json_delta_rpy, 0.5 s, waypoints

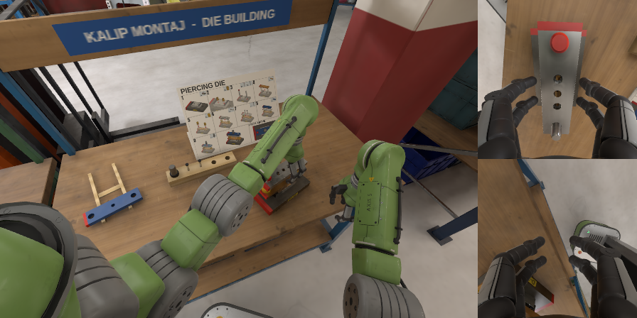R 502 -222 77, 0 0 -100, -96 -27 0, 38, tips 18 -26 146, 18 27 147, -18 27 147, -18 -27 147. L 579 -20 121, 0 0 -100, 62 78 0, 66, tips 18 41 146, 18 -40 147, -18 -41 146, -18 41 147. Base. Camera 109 18 710, 62 16 -76, 25 -97 0

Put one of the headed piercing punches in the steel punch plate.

{"right": {"position": {"x": 0.1, "y": -0.4, "z": 0.0}, "thumb": {"thumb_x": 0.0, "thumb_y": -0.1, "thumb_z": 0.0}, "index": {"index_x": 0.0, "index_y": 0.3, "index_z": -0.1}, "middle": {"middle_x": 0.0, "middle_y": 0.1, "middle_z": -0.1}, "ring": {"ring_x": 0.0, "ring_y": 0.1, "ring_z": -0.1}}, "left": {"position": {"x": 4.5, "y": 58.5, "z": 51.1}, "rotation": {"roll": -1.5, "pitch": -2.1, "yaw": 6.9}, "grip": 0.39, "thumb": {"thumb_x": 0.0, "thumb_y": -10.7, "thumb_z": 0.0}, "index": {"index_x": 0.0, "index_y": 10.1, "index_z": 0.0}, "middle": {"middle_x": 0.0, "middle_y": 10.1, "middle_z": 0.0}, "ring": {"ring_x": 0.0, "ring_y": -10.1, "ring_z": 0.0}}, "base": {"forward": 0.1, "left": -0.2, "turn_left": 0.0}}
